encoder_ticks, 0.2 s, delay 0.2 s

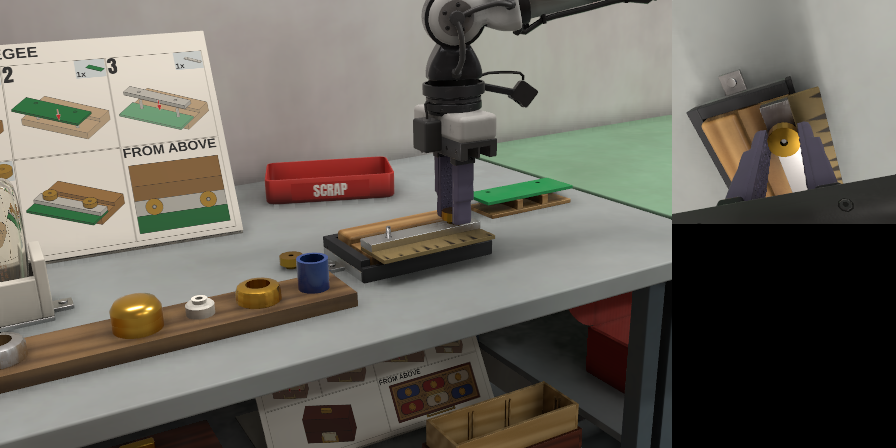R joints 31 98 -100 106 -85 79 156, 694 179 859, 0 0 -100, -99 -15 0, 26. Torso joints 629. Base. Camera -120 494 1128, 93 -20 -31, -22 -97 -5
2395,3160,912,3258,1076,2942,3822,26,629,0,0,2048

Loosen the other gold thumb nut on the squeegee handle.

2399,3150,926,3259,1069,2956,3353,16,625,0,0,2048
